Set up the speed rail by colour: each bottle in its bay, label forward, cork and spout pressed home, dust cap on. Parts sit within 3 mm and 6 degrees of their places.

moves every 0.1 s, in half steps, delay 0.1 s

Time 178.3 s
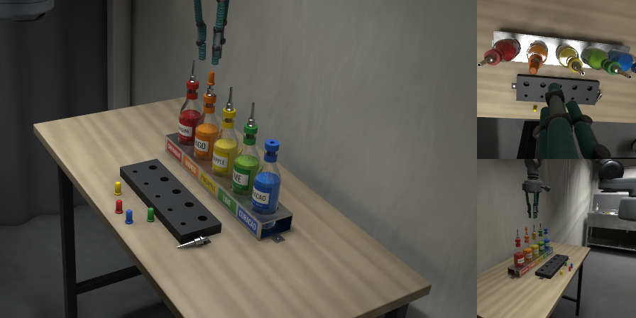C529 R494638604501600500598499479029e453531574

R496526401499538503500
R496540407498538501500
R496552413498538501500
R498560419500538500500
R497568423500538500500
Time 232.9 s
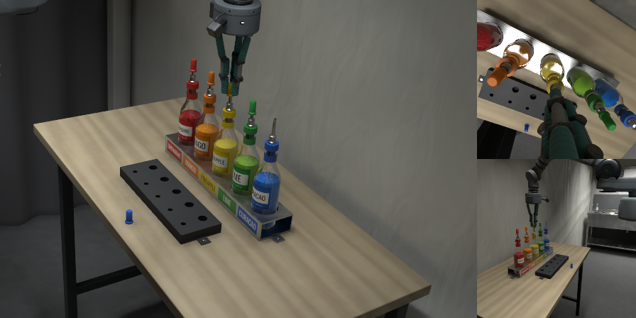C529 R506656604500600500598500521012e463548583

R500506500
hold
hold
R500502500500500500515
hold
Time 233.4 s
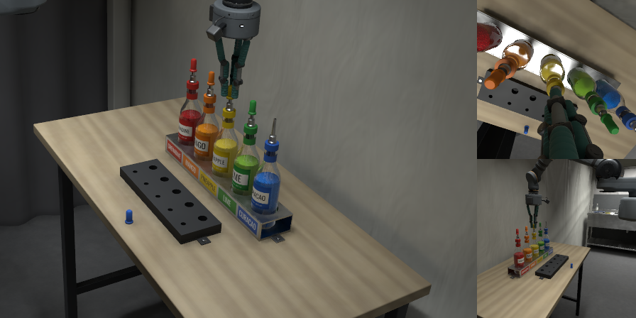C529 R506657604500600500598500521012e463548583

hold
hold
hold
hold
R500490500
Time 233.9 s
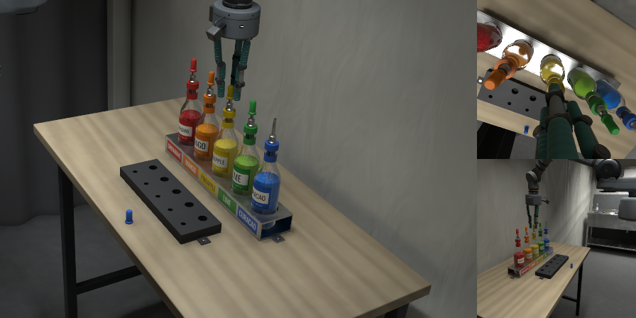C529 R506657604500600500598500521027e463548583

R500474500
R494454495
R486436488
R466442473
R443474453
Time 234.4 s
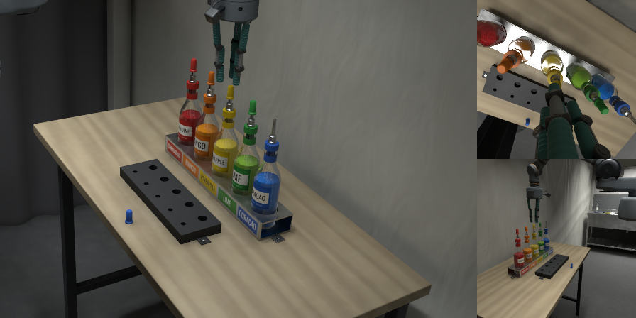C529 R503645600501600500598499521027e457538579

R432510442
R432536442
R435552445
R435558447
R438562450
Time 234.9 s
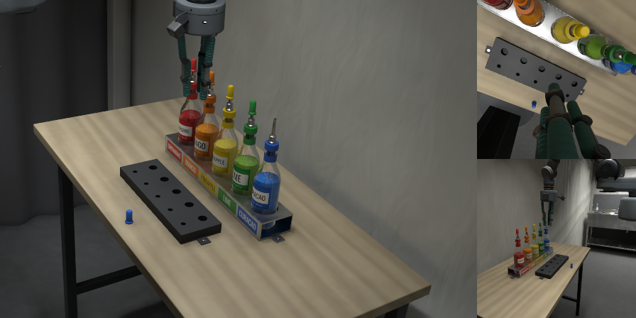C529 R484654585501600501598499521027e453532573

R441566451
R443568453
R446572454e529540493
R448574455
R449576457498498501500
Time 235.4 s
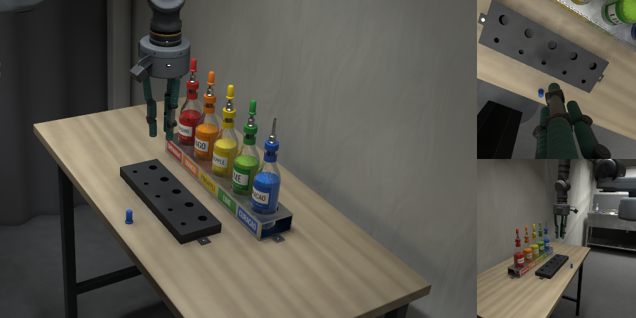C529 R468674572500600500598500521027e461542570

R454576460
R456582459
R463582468e515588468
R469580474
R476568484
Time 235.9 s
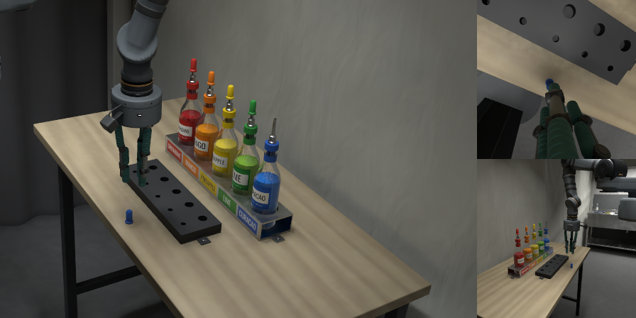C529 R457697562500600500598500522027e470565561

R491550490
R500532494
R499514498
hold
hold
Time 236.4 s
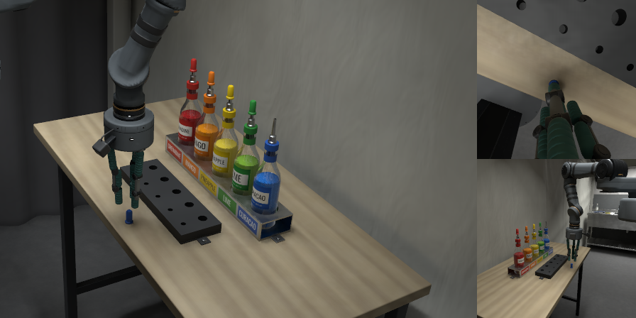C529 R456704561500600500598500522027e472574560

hold
R501512502
R499526504
R501538504
R500544500
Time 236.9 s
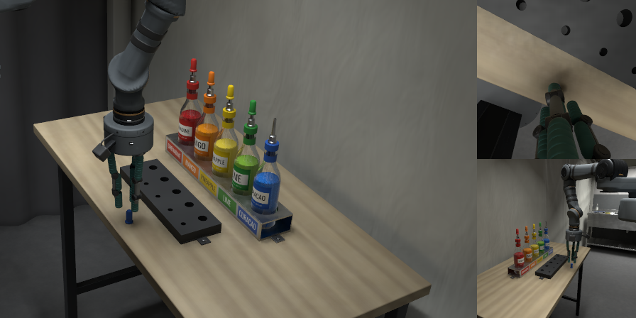C529 R456710562500600500598500522027e472579561

R499538498
R500526500
R500516500
R500508500
hold
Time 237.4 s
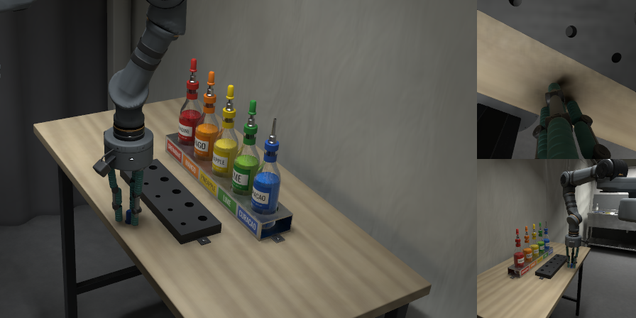C529 R456716562500600500598500522027e473586560

hold
R500500500500500500480
hold
hold
hold
hold
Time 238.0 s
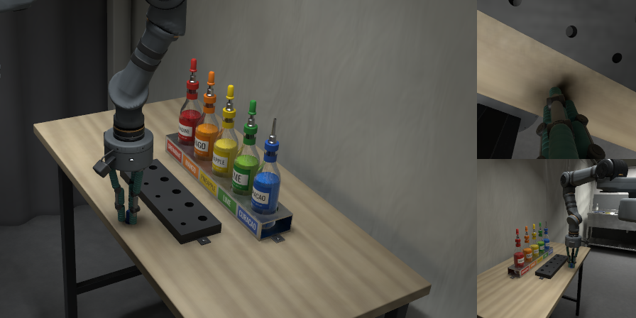C529 R456717562500600500598500522013e473586561

hold
hold
hold
hold
hold
R500482500
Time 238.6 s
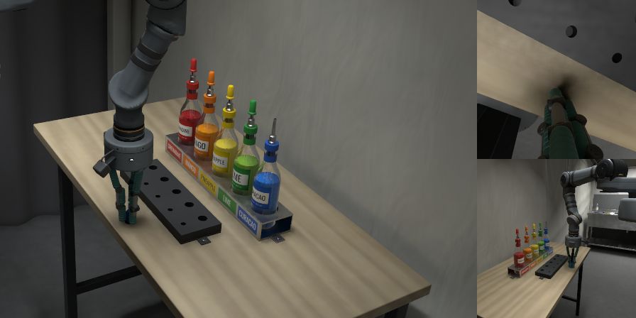C529 R456717561500600500598500522012e473586561

R504462501
R518442498
R533426498
R547418498
R558420497
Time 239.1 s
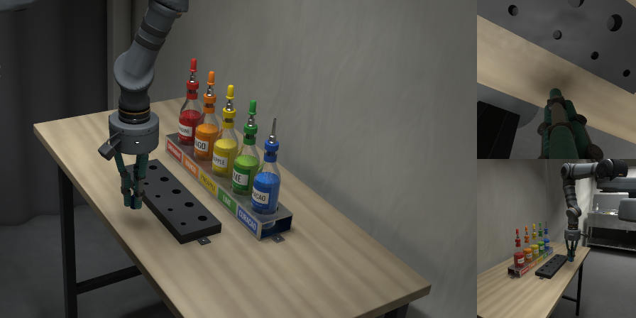C529 R461702561500600500598500522012e472568561

R566422496
R570424497
R572426496
R574426496
R574428496
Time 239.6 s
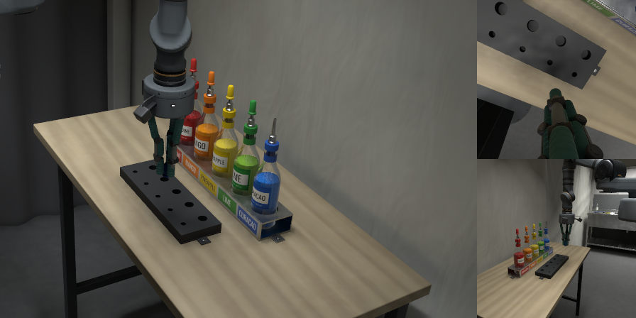C529 R479680560500600500598500522012e467547559

R574428496
R574428496
R577428497
R578430501
R579434505
